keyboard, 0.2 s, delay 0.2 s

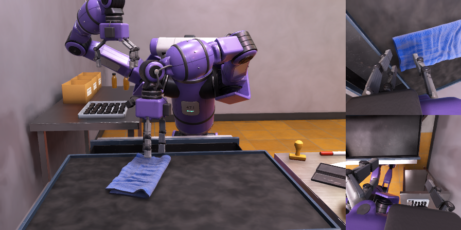R -218 138 1219, 0 100 0, -98 0 18, 128. L -70 367 950, -2 99 -10, -22 -10 -97, 55. Camera 521, 0 26 97, 100 0 0

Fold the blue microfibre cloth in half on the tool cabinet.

L> f6 s1
